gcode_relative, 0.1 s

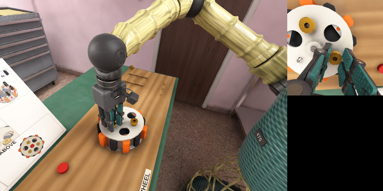R 678 111 109, -1 0 -100, 36 93 0, 24. Camera 518 389 463, 18 -78 -60, -95 -30 10

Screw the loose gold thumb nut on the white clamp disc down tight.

G91 G1 X0.0 Y0.0 Z0.0 A0.0 B0.0 C-11.4 S0.1
